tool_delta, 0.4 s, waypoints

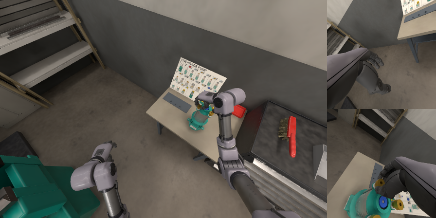R 228 590 350, 0 100 0, -64 0 76, 17, tips 15 31 124, 22 63 125, 5 62 125, -11 40 64, -27 38 57. L -286 659 82, -5 100 -2, 12 -1 -99, 60, tips 15 -10 125, 24 -84 126, 5 -84 125, -14 -85 122, -36 -84 109. Base. Camera 1643, 0 87 49, 100 0 0

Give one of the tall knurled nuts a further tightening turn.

R501500500500500515484t502527489i499487496m500485494r500500496l500500497 L500500500500500500501t500500500i500500500r500500500l500500500 B500500500
